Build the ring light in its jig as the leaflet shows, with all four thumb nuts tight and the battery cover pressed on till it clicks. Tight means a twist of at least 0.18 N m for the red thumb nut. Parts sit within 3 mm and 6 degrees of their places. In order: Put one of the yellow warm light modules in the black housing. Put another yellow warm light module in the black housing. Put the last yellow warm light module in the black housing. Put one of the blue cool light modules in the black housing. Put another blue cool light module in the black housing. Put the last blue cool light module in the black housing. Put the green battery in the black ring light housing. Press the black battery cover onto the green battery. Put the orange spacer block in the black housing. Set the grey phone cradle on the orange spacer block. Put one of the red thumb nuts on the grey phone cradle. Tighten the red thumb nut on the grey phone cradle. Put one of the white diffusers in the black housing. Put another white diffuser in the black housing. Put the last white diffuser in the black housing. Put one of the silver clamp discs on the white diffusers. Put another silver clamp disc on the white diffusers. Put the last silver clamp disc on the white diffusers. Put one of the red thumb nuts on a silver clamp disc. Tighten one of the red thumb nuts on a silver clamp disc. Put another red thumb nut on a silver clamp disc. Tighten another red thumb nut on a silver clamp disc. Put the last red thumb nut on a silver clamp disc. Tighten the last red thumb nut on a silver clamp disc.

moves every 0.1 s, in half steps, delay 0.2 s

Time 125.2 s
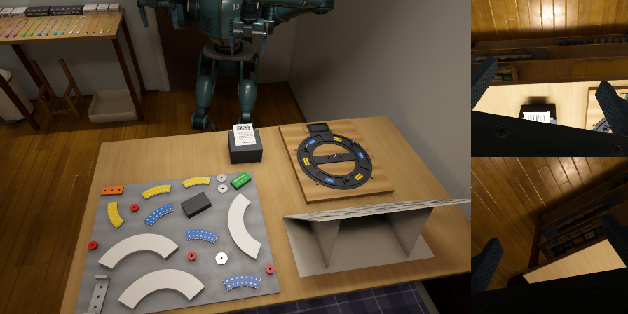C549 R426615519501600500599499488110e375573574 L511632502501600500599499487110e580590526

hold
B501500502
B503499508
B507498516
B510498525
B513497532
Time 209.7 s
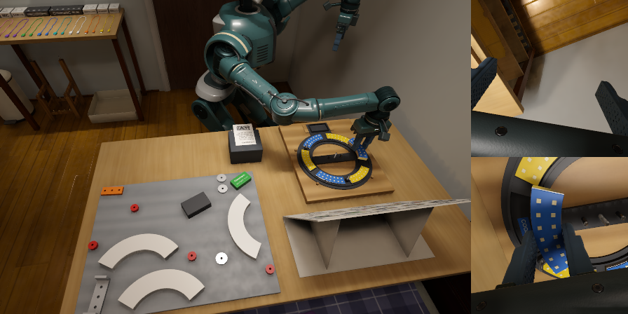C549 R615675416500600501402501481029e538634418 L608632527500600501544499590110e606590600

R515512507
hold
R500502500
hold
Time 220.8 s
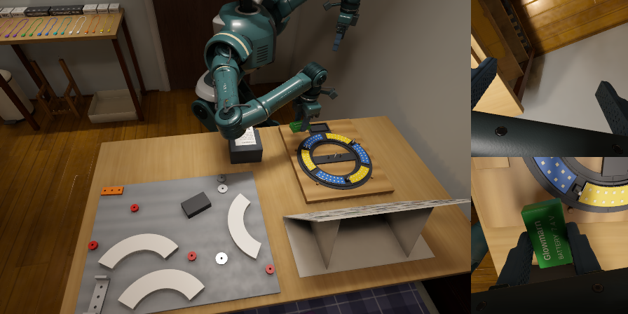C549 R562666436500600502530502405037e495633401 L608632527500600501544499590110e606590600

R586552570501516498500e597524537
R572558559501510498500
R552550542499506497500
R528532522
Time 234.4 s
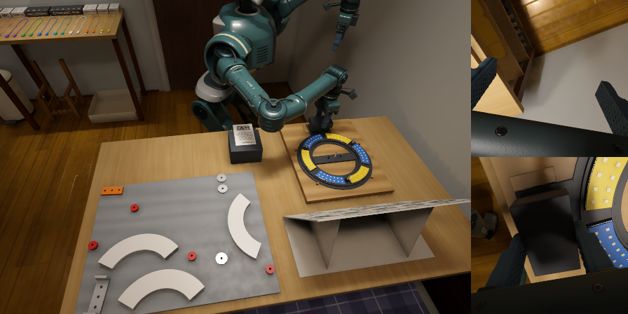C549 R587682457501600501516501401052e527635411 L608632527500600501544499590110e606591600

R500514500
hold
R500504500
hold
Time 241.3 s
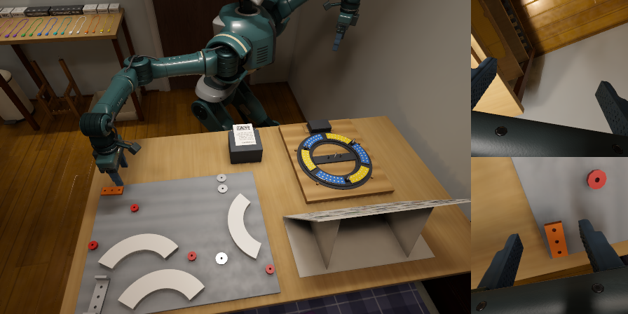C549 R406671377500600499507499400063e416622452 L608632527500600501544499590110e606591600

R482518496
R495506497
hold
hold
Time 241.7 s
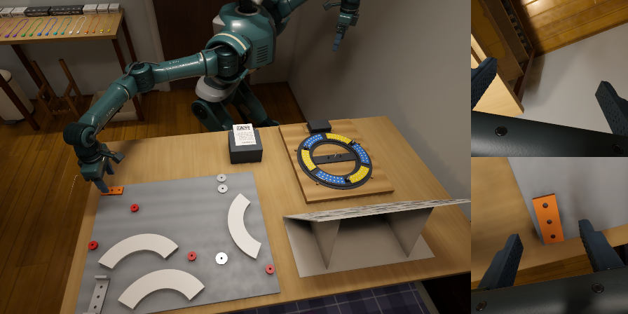C549 R395679376500600499507499400063e417626448 L608632527500600501544499590110e606590600

hold
hold
R500506500500500500481
R499514502
R494528501
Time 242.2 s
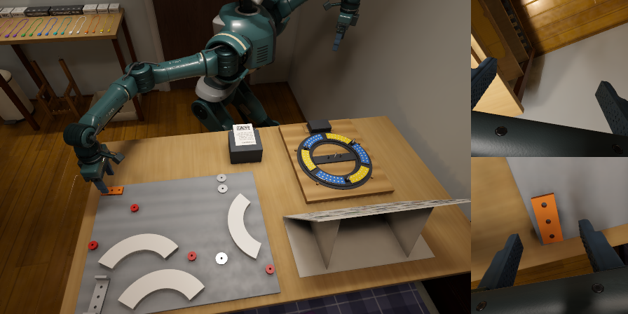C549 R395679375500600498507498400063e418626448 L608632527500600501544499590110e606590600

R493540503501502498500
R496546502
R500546500
R500532500
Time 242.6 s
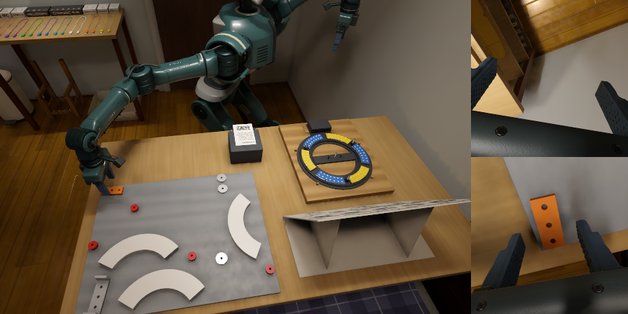C549 R394685376500600499507499400053e418628448 L608632527500600501544499590110e606590600

R500518500
hold
R500502500
hold
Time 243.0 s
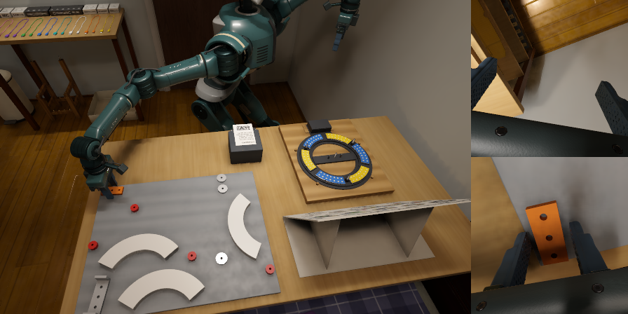C549 R394692376500600499506499400044e418631447 L608632527500600501544499590110e606590600

hold
R500500500500500500460
R500500500500500500460
R500500500500500500460
R500500500500500500467
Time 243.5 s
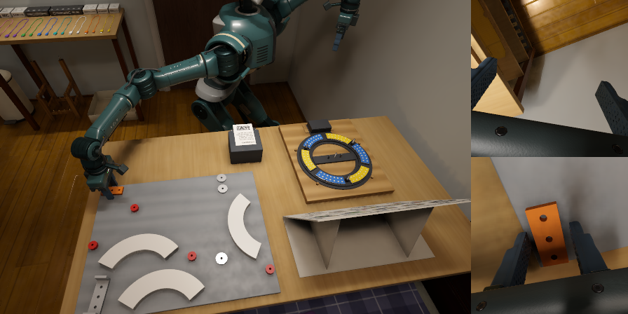C549 R394692376500600499506499400042e418632447 L608632527500600501544499590110e606590600

hold
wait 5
R500498500
R500492500
R500480500
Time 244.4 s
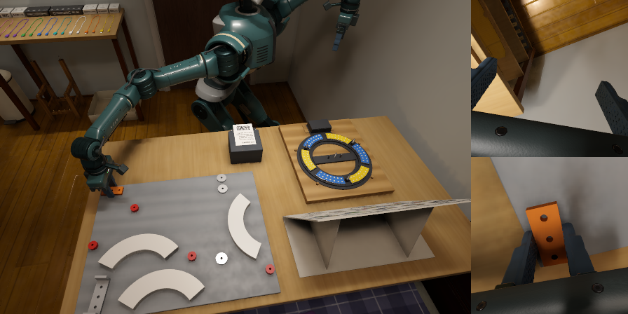C549 R394692376500600499506499400029e418632447 L608632527500600501544499590110e606590600

R502456501e497486508
R506434501
R525420506
R548420511
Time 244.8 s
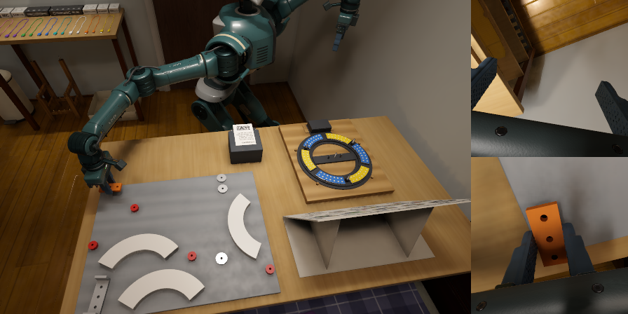C549 R394685376500600499507499400029e418630448 L608632527500600501544499590110e606591600

R575434516501498498500
R599452519e491484530
R614474521e492496524
R618492522501498498500e495502516
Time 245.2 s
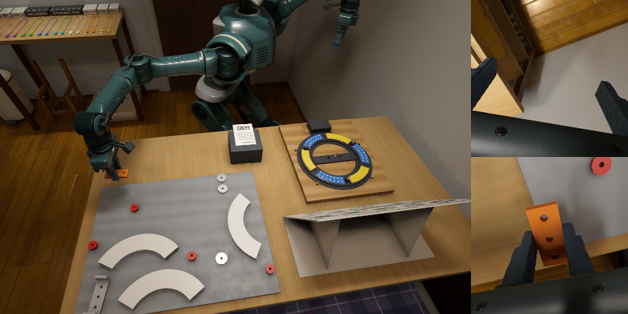C549 R407669379500600499508499400029e416621453 L608632527500600501544499590110e606591600

R621498521e497504508
R620500523501498498500e501504494
R620502523e504502486
R621502521e507498478
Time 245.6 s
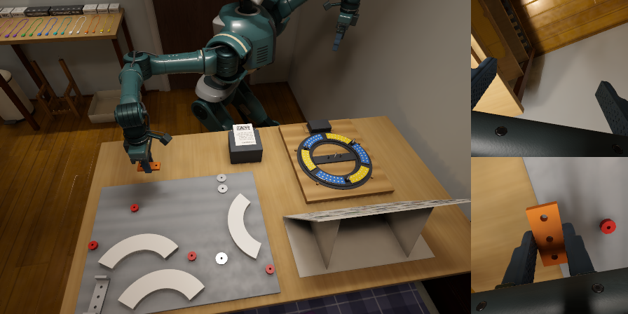C549 R433667384500600499509499400029e415621457 L608632527500600501544499590110e606591600

R621500521501498498500e512498465
R621500521e517500454
R621500521e518502448
R621500521499498497500e526502439
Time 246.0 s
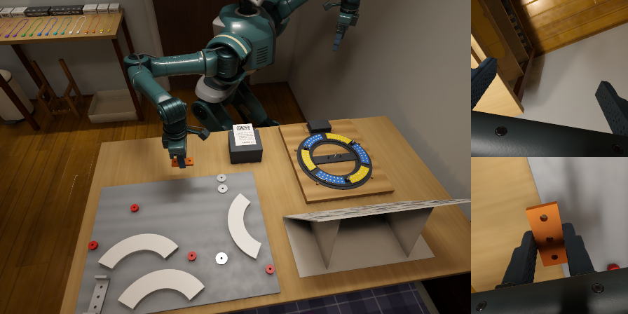C549 R460667389500600500510500401029e416620452 L608632527500600501544499590110e606591600

R621502521e536502431
R618500522500498500500
R618498522
R621500521500498500500
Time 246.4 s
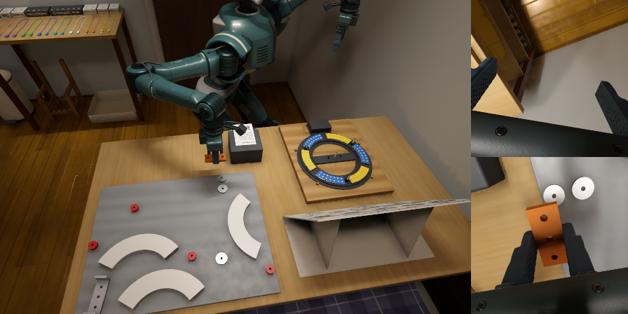C549 R487667395501600500511500401029e422621439 L608632527500600501544499590110e606590600

R621500521
R618500522501498498500
R618500522
R618500522498498499500
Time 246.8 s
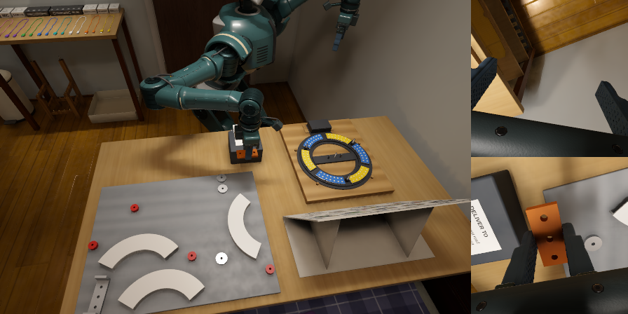C549 R514667400500600501513501401029e438621420 L608632527500600501544499590110e606591600

R618500522
R620500523498498499500
R620500523e623518466
R620500523e624508478
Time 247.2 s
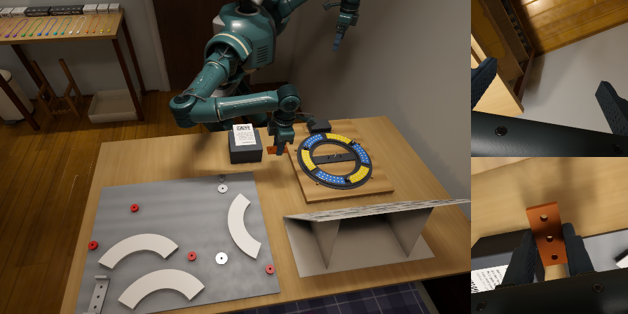C549 R540667405501600501514501401029e462626405 L608632527500600501544499590110e606591600

R619498520498498499500
R618500522
R618510522
R614520521499498497500
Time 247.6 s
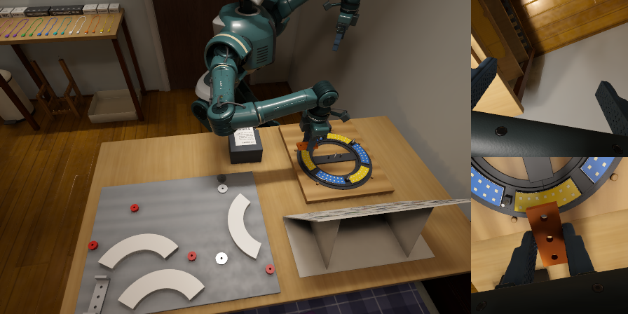C549 R566667411500600501515501401029e490629400 L608632527500600501544499590110e606591600

R597534518
R577544513498498499500
R548536506
R522522502
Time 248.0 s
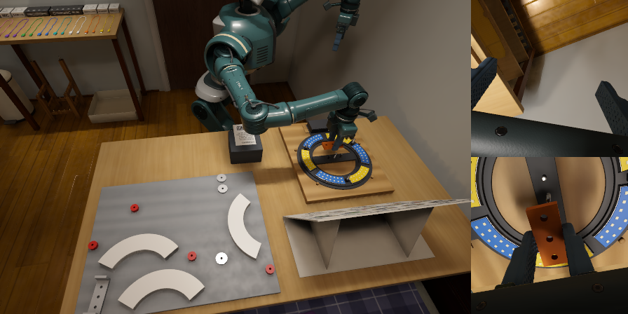C549 R590673416501600501516501401029e514631404 L608632527500600501544499590110e606591600

R507510500
hold
R499500497
hold
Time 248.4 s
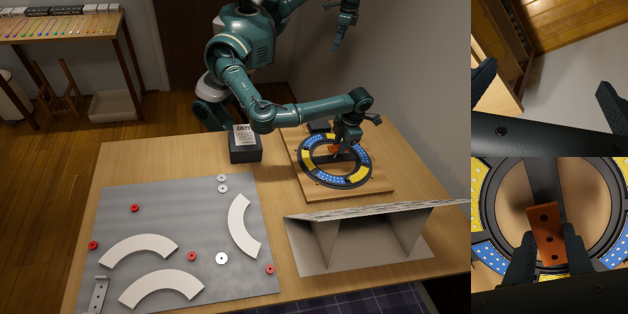C549 R595677417501600501516500401029e520633407 L608632527500600501544499590110e606591600

hold
hold
R500502500
R499506497
R499510494
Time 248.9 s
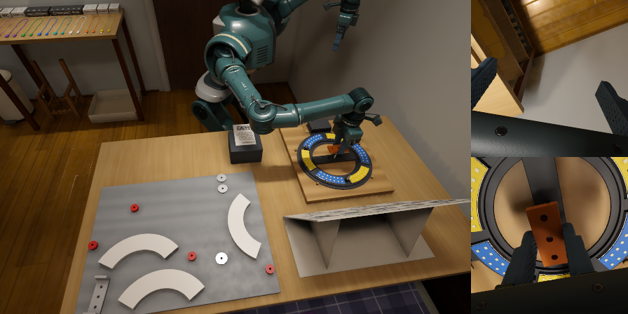C549 R594677416501600501516500401029e520633407 L608632527500600501544499590110e606591600

R499510494
R499510497
R501512498
R500512500
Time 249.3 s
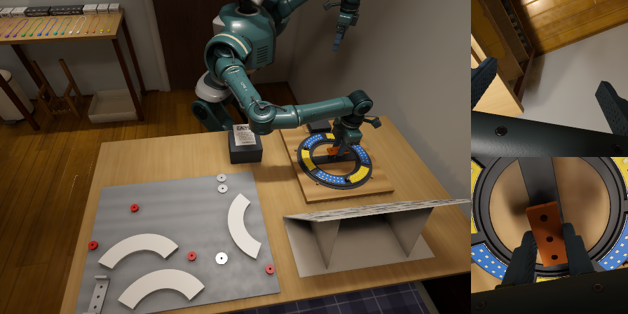C549 R594679415501600501516501401029e519633407 L608632527500600501544499590110e606591600

R500512500
R500510500
R500510500
R500510500
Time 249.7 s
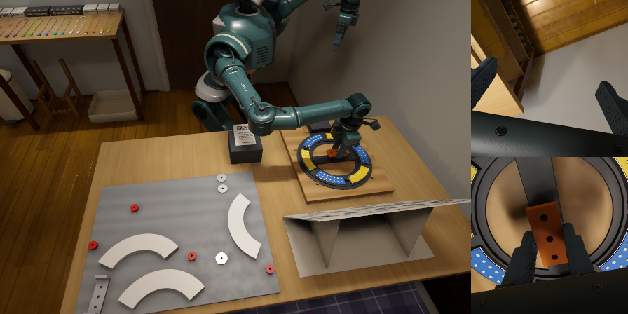C549 R594682415501600501516501401029e519634407 L608632527500600501544499590110e606591600

R500512500
R500512500501502498500
R500510500
R500510500502500501500
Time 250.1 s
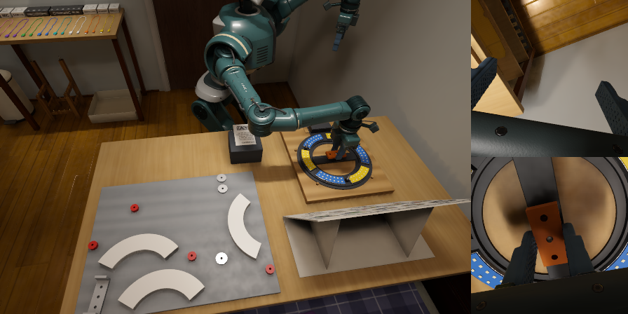C549 R594684415501600501516501401029e519635407 L608632527500600501544499590110e606591600

R500512500
R500512500
R500510500
R502508501
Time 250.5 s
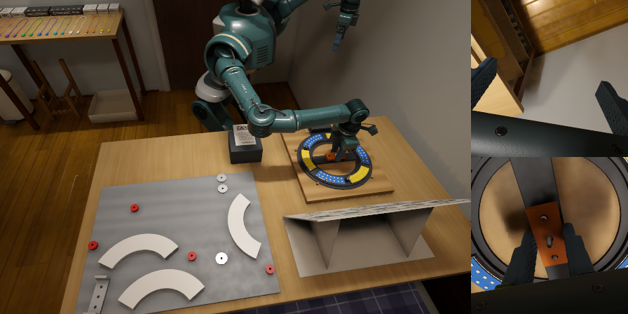C549 R594687415501600502515502401029e519637407 L608632527500600501544499590110e606591600

hold
R500502500
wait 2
R499502502500500500523
hold
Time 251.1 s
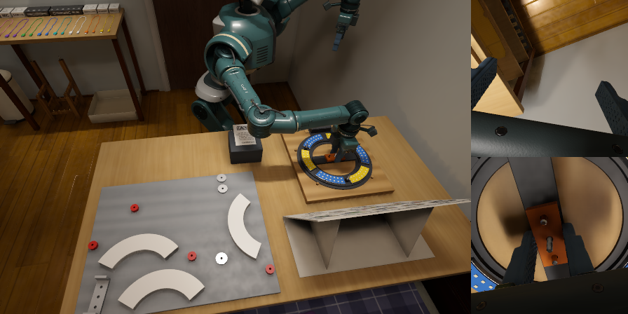C549 R595688415501600502515501401029e519637407 L608632527500600501544499590110e606591600

R500502500
hold
hold
hold
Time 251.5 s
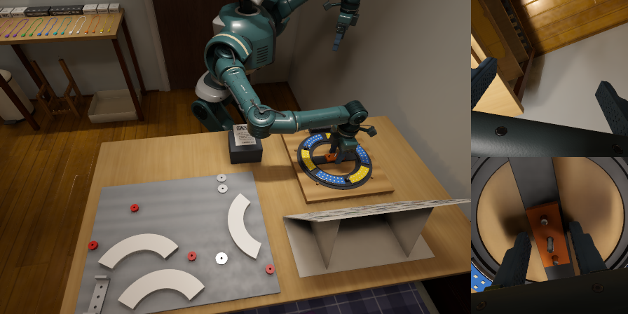C549 R594688416501600502515501401048e519637407 L608632527500600501544499590110e606591600

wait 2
R500498500
R500492500
R500482500
R500462500
R500448500497500501500
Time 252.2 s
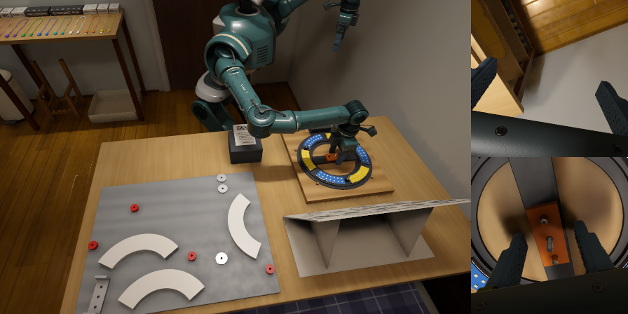C549 R594688416501600502515501401052e519637407 L608632527500600501544499590110e606591600

R500450500
R500458500
R500476500
R500490500
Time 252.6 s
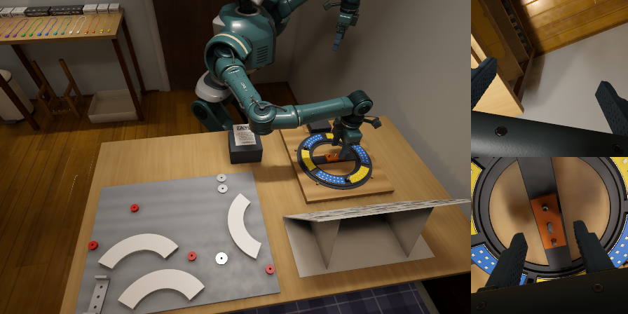C549 R594678416501600500516500401052e520633407 L608632527500600501544499590110e606591600

hold
hold
hold
B496498504
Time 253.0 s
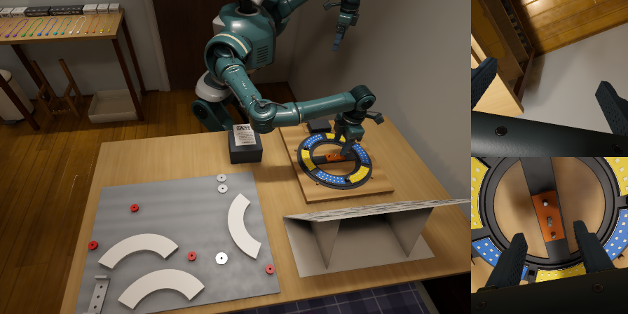C549 R594674415501600500515500401052e520632407 L608632527500600501544499590110e606591600

B486494514
B474488527
B463483539
B455478548
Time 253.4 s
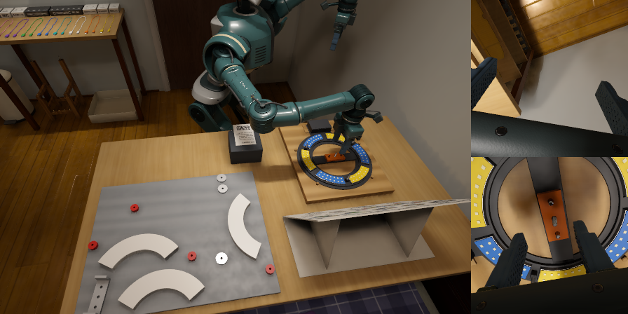C549 R594675418501600501518500402052e520632407 L604632530500600501541499591110e602591602

B450475554
B446473557
B445472559
B448474555
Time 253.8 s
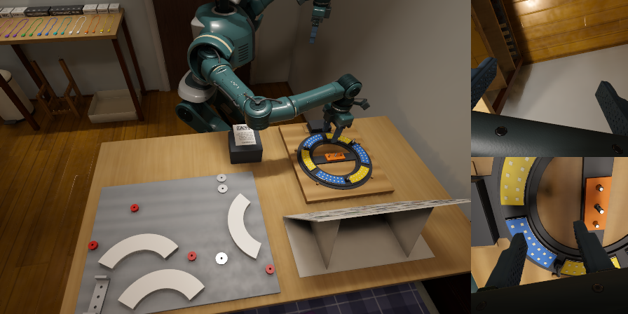C549 R588675433501600501533500406052e516632410 L580632545500600501527499596110e571591614

B454477550
B461481542
B471486532
B482492519
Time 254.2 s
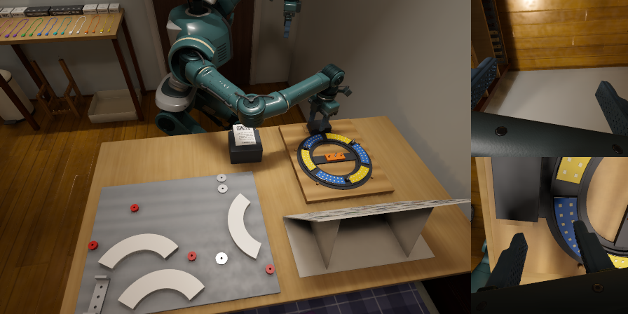C549 R578674447501600501548500412052e512632413 L553632556500600501511499599110e530591624

hold
hold
hold
hold
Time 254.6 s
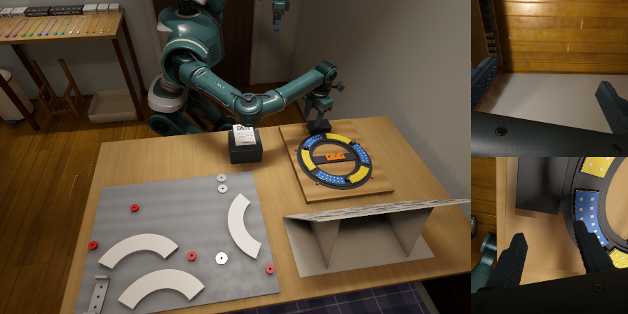C549 R575674451501600501552500415052e510632414 L544632559500600501506499600110e514591625

hold
hold
R500498500
R496490495500502500500
R489482488501504498500
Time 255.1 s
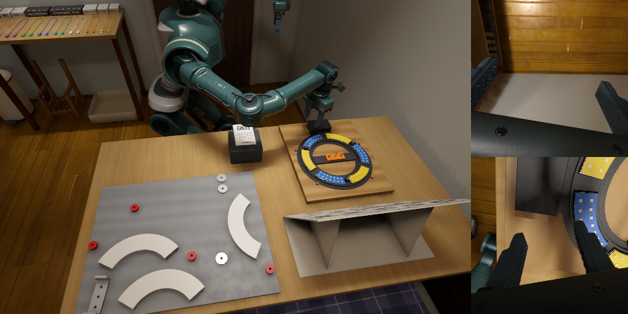C549 R575675451501600501552500415052e510632414 L545632559500600501506499600110e515591625

R469482471502512497500
R449486454503520495500
R431494436504526493500
R418498423504530490500
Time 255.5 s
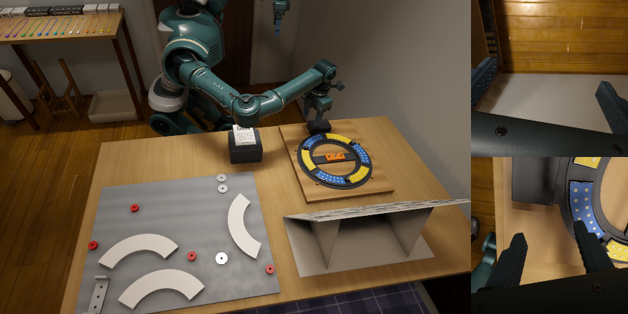C549 R572671448502600501548500412052e506631410 L545632559500600501506499600110e515591625

R411500416504534490500
R410500418504534490500
R410500418504534490500
R411498416503534492500
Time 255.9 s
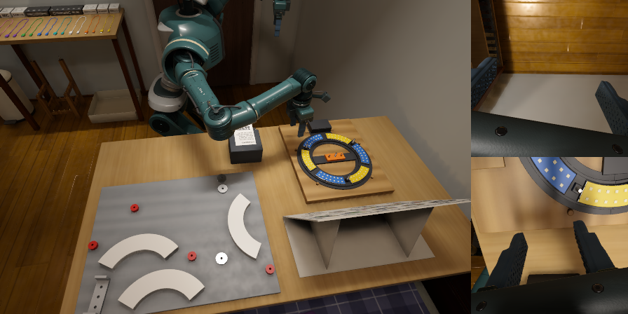C549 R555670431510599503527500404052e483631396 L544632559500600501506499600110e515591625

R409498415501534491500
R409500415501534491500
R409500415501534491500
R411498416499534490500e377478527
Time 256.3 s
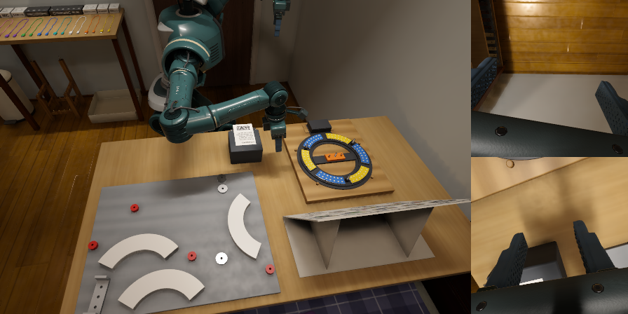C549 R535670412518598500501500400052e453625390 L545632559500600501506499600110e515591625

R409500415498534492500
R409500415496534491500
R409500415496534491500
R409498415496534491500
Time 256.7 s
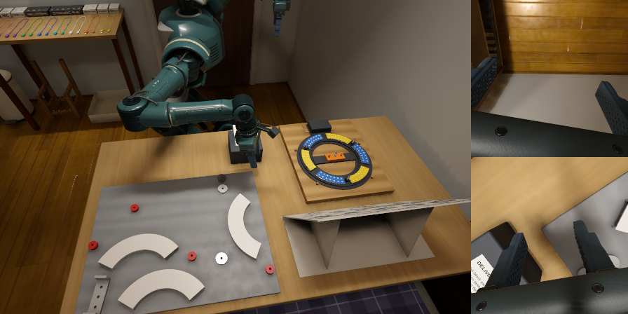C549 R515670393525597494475501403052e426620396 L544632559500600501506499600110e515591625

R410500413496536491500e434500546
R408500412494536491500e438506546
R411500416494534491500e450504542
R411500416493534493500e462506535
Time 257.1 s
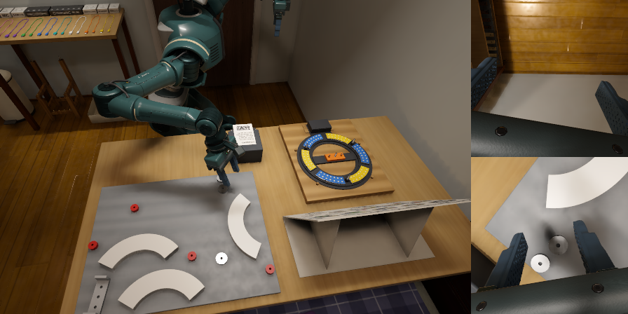C549 R495669374529594484450501413052e407617407 L545632559500600501506499600110e515591625

R411500416493534493500
R409500415493534493500
R407498414492534495500
R407500414492534495500e487512513
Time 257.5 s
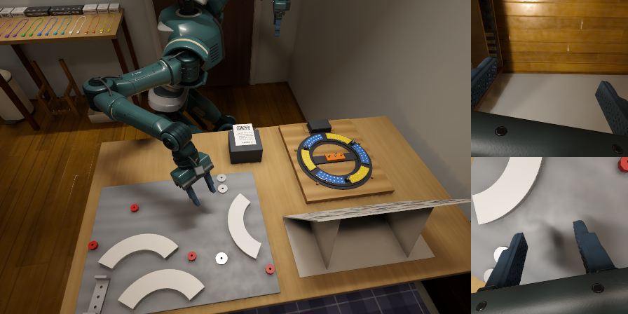C549 R475669355530591472429501429052e398619415 L545632559500600501506499600110e515591625

R411500416492534495500e495512504
R407500414490536496500e502506497
R409498415489536498500e507506493
R411498416489534498500e512510484
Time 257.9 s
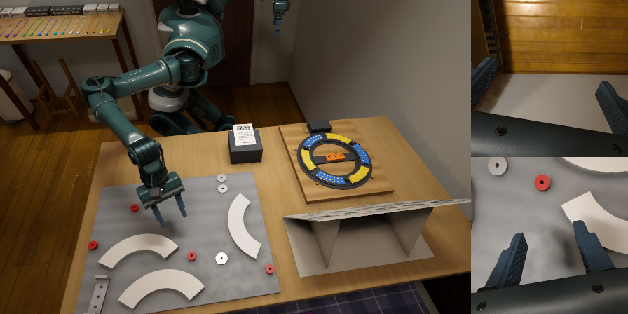C549 R455669335525588460413502450052e395621418 L544632559500600501506499600110e515591625

R408498412488534497500
R412498415489532498500
R411500416488532500500
R415502417488530500500
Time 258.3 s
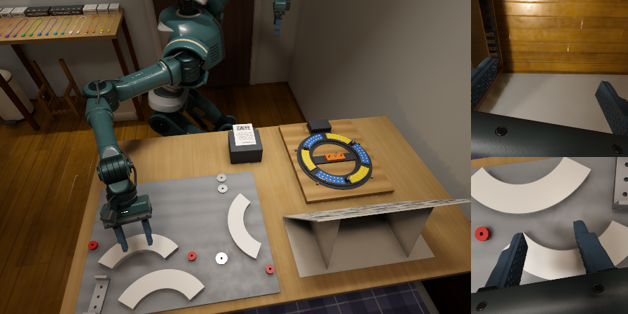C549 R434669316515584448403501475052e398623415 L544632559500600501506499600110e515591625

R427514428490522501500
R443526444492514502500
R466526464494508501500
R486518482
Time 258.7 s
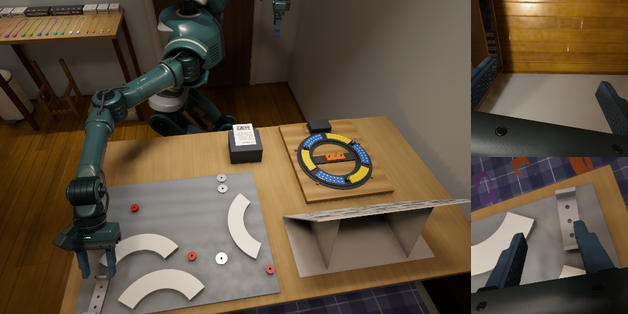C549 R415670299504580440400501496052e406626407 L544632559500600501506499600110e515591625

R498508492497500501500
hold
hold
hold
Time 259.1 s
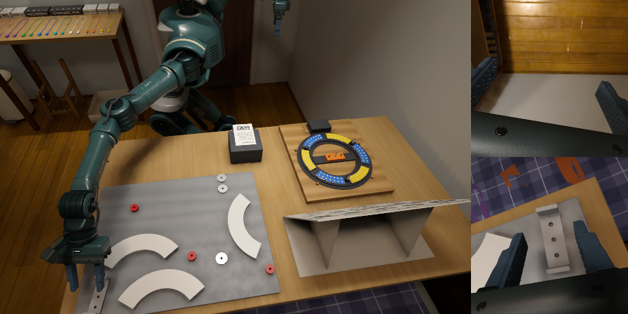C549 R410674293501578438400501499052e412629403 L545632559500600501506499600110e515591625

R500504500500500500494
R500510500
R501524498
R503536499
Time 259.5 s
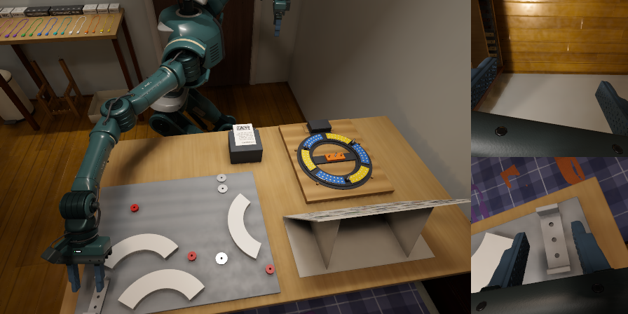C549 R410675293501578437400501499046e411629403 L545632559500600501506499600110e515591625

R503542499
R502544501
R502542501
R500538500
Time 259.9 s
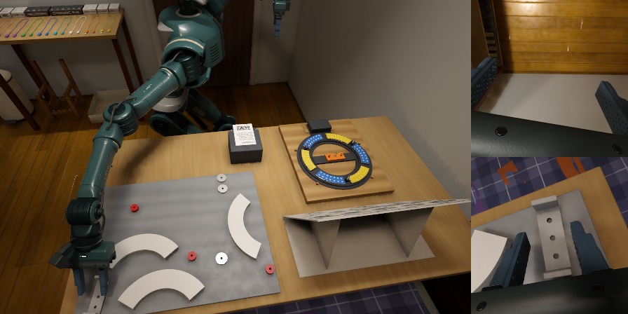C549 R411683293501578437400501499046e412633403 L544632559500600501506499600110e515591625

R500528500
R500514500
R502504501
hold
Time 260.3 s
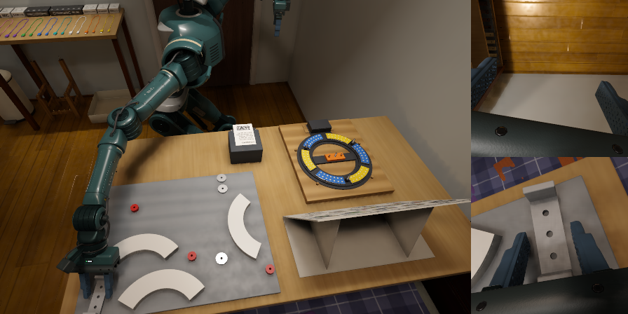C549 R410690293501578437400501499046e414637402 L545632559500600501506499600110e515591625

hold
hold
R498500499500500500460
R498500499500500500460
R502500501500500500460
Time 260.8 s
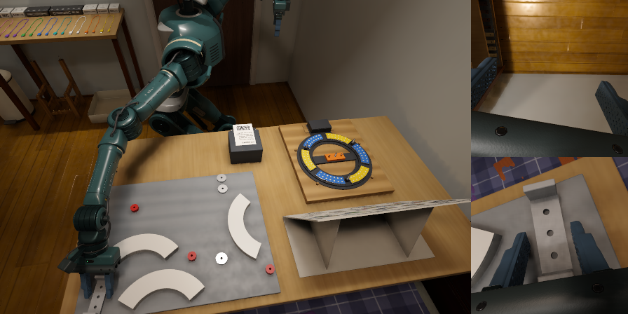C549 R411691293501578437400501499046e414637402 L545632559500600501506499600110e515591625

R502500501500500500465
hold
hold
hold
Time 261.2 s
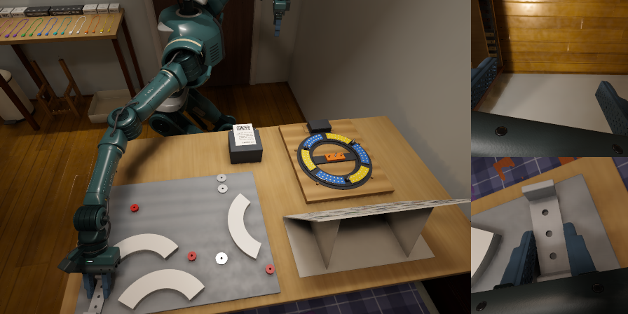C549 R411691293501578437400501499031e414637402 L545632559500600501506499600110e515591625

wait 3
R500496500
R500486500
R500466500e491488506
R503440502e484476507
R516430512500494500500
